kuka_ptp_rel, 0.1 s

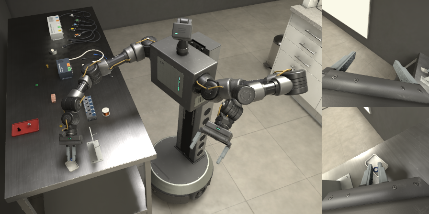R joints 80 16 -89 56 -37 5 -104, 761 -49 41, 44 58 -68, 80 -60 0, 15. L joints 41 129 -22 144 -42 -17 -34, 397 515 373, 87 22 -44, 23 -97 -2, 110. Torso joints 702. Base. Camera 962 913 1291, -46 -54 -70, -77 64 1

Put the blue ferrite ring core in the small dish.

R: PTP_REL {A1 -0.37, A2 -0.83, A3 -0.27, A4 -1.47, A5 0.48, A6 0.51, A7 -0.41}
R: GRIP(0.5)
L: PTP_REL {A1 -0.08, A2 0.12, A3 0.16, A4 0.11, A5 0.00, A6 -0.01, A7 0.17}
